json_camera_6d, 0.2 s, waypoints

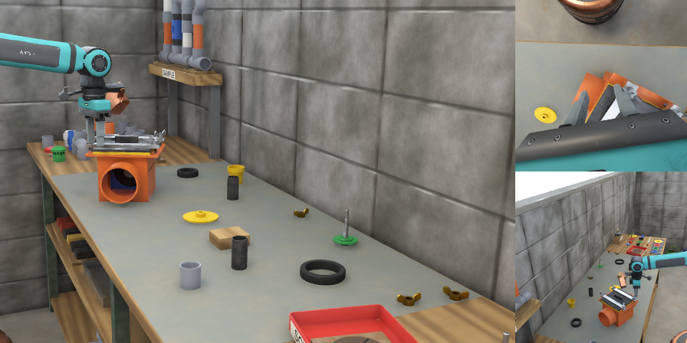R -466 -89 1819, -2 97 24, -66 -19 73, 46. Camera 547, 2 -97 -24
{"arm": {"position": [-0.466, -0.089, 1.819], "rotation": [-0.752, 0.140, -0.644, -0.659, -0.191, 0.728], "gripper": 0.046}}

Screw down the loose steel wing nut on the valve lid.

{"arm": {"position": [-0.499, -0.092, 1.831], "rotation": [-0.751, 0.138, -0.646, -0.660, -0.190, 0.727], "gripper": 0.046}}
